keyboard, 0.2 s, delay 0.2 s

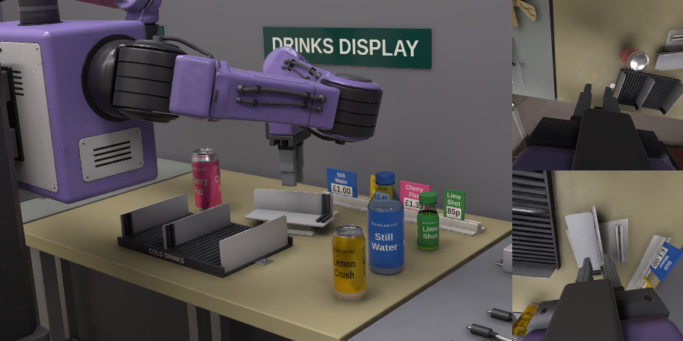R 48 400 1460, 0 100 -1, 42 0 91, 23. L -237 251 1591, 0 100 0, 74 0 -67, 24. Base. Camera 494, -1 25 97, 100 6 0

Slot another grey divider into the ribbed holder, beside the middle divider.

R> a1 f4 w2
